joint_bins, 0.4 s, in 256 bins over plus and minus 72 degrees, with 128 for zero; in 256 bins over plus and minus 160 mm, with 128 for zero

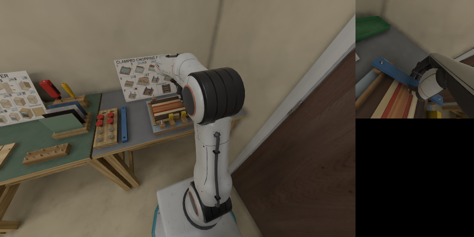R joints 0 14 95 -65 89 76, 608 -134 96, 1 0 -100, -1 -100 0, 23, tips 21 44 176, 34 88 178, 9 89 177, -14 61 79, -31 59 72. Torso joints 369. Base. Head -19 47. Camera 17 130 595, 65 -22 -73, -33 -94 0

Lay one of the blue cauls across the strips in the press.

128 129 130 129 125 131 16 128 128 128 128 128 128 128 128 128 128 128 128 128 128 128 128 128 128 128 128 128
